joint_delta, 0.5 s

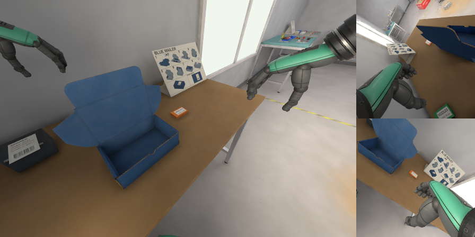R joints 90 60 -52 110 100 -83 -4, 471 -169 240, 0 0 -100, 57 82 0, 70, tips 15 4 124, 21 89 125, 4 90 126, -12 90 122, -27 91 108. L joints 88 79 -37 77 100 -100 -51, 462 513 300, 15 16 -98, -66 75 2, 73, tips 15 -3 124, 21 -90 126, 4 -91 125, -12 -91 122, -27 -93 108. Torso joints 220. Base. Camera 155 17 419, 74 15 -65, 18 -98 -3

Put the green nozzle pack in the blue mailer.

R500500500500500500500501i500500500m500500500r500500500l500500500 L392525481369517630311501t500500500i500500500m500500500r500501500l500500500 B500500500
